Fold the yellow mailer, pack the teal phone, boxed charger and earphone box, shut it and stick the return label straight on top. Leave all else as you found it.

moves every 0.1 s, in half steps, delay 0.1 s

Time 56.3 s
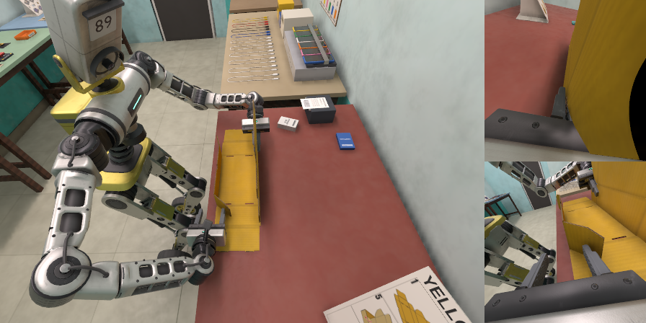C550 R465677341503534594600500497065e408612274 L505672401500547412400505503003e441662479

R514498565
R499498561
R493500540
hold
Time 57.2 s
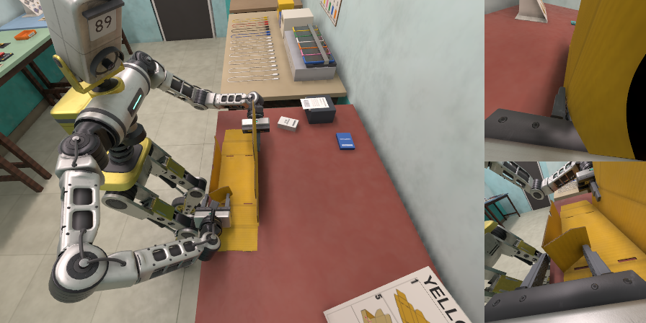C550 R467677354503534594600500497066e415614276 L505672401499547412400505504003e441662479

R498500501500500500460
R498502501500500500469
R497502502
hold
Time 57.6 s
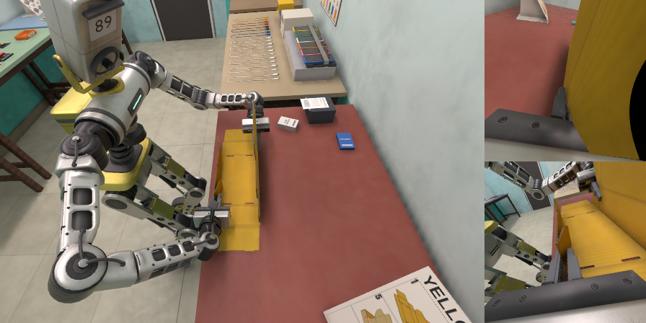C550 R467677354503534594600500497006e414614276 L505672401500547412400505503003e441662480

R500500503
hold
hold
R505498496500498500540
R510496483500498500540
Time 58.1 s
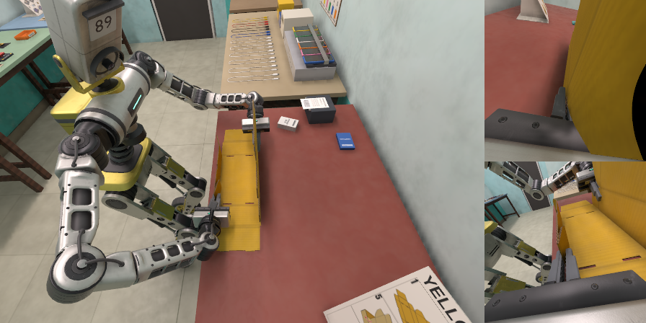C550 R467677354504534594600500496005e414614276 L505672401500547412400505503003e441662480

R514494452500500500540
R518494424500502500519
R535496416500512500500
R553498420500526500500
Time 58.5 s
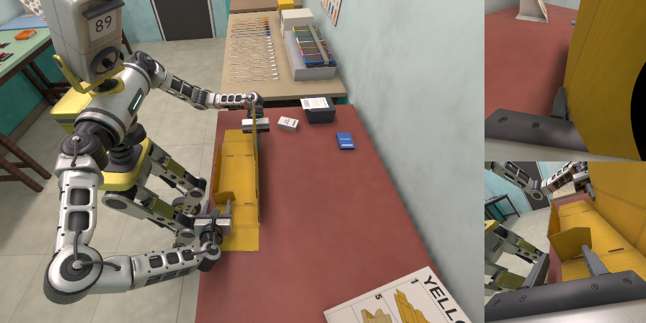C550 R470676343505534594600500495065e412613275 L505672401499547412400505503003e441662479

R565502426500536500500e493498498
R571502429500538500500e500496500
R575502436500536500500
R576502448500530500500
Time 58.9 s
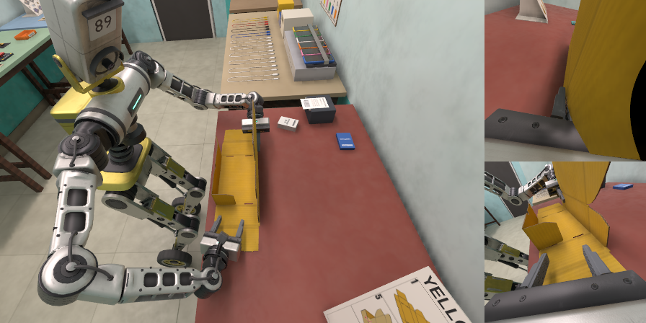C550 R482676328525534591596500473065e411613275 L505672401499547412400505503003e441662479

R584502469500518500500
R592500488
R594500499
R591500501e583520547
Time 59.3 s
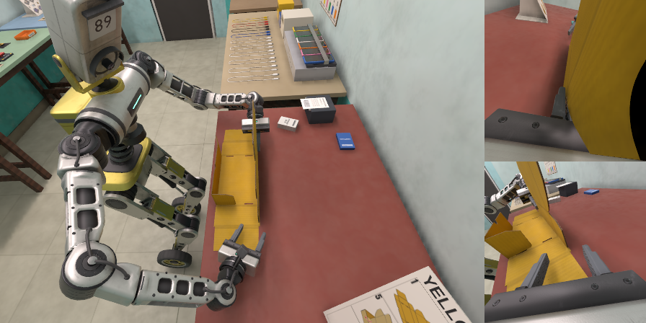C550 R503676320538534586592500460065e425618281 L505672401499547412400505503003e441662479

R578502514
R559502531
R519504546
R483504550499500498500
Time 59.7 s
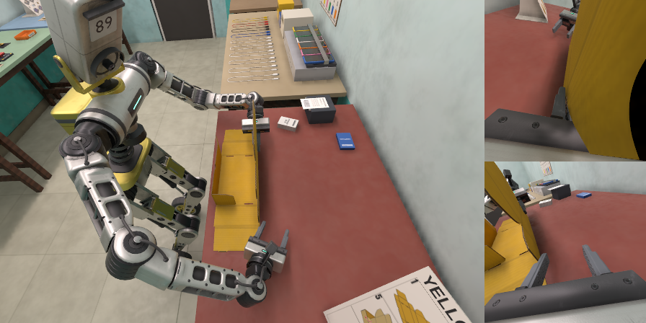C550 R517676323537534586592500460065e435620288 L505672401499547412400505503003e441662479

R454504542499494498500
R441502532500486500500
R443500538500478500500
R451500552500472500500e511490504
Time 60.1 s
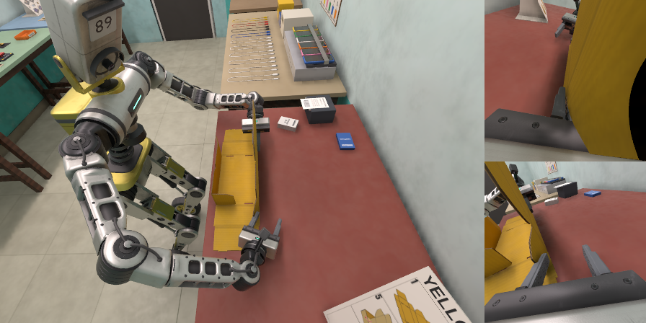C550 R509677332534534588593500464065e431619284 L505672401499547412400505503003e441662479

R463498568501468502500e525494516
R479500568500470500500e534500525
R493500568500472500500
R505500564500474500500
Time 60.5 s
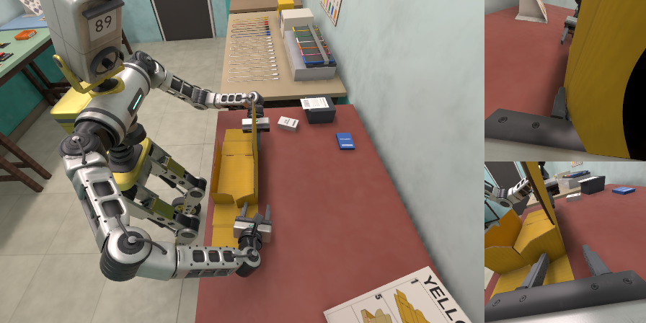C550 R502677345515534593599499485065e434618287 L505672401499547412400505504003e442662479

R509500541
R505500514500496500500
hold
hold
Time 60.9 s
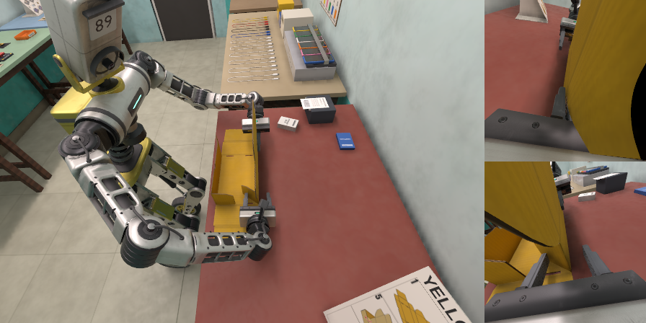C550 R502677353503534594600499497065e441619292 L505672401499547412400505503003e441662479

R503500500500500500460
R503500500500500500460
R502500503500500500460
R504500502500502500475
